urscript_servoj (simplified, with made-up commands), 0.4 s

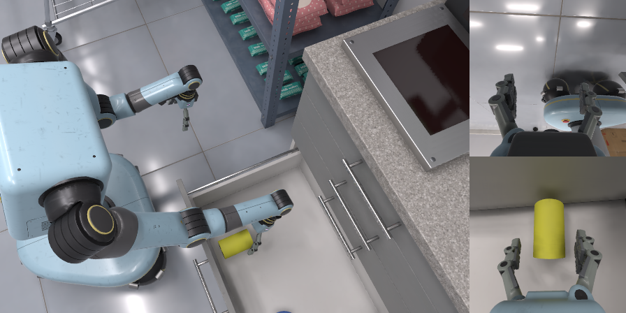R joints 53 1 41 -6 -107 0, 469 -279 61, -60 -11 -79, -3 99 -12, 92. L joints 29 0 92 0 -115 0, 432 241 111, -31 0 -95, 0 -100 0, 104. Torso joints 52. Camera 334 -520 1443, 16 36 -92, 92 -40 0
right: servoj([0.9327, 0.0193, 0.7076, -0.1126, -1.8732, -0.0049])
right: rq_move(29)
left: servoj([0.5068, -0.0007, 1.5979, -0.0014, -2.0064, -0.0003])
left: rq_move(0)
set_torso([0.052])

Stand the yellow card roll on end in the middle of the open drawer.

right: servoj([0.9141, 0.0410, 0.6036, -0.0529, -1.7932, 0.0079])
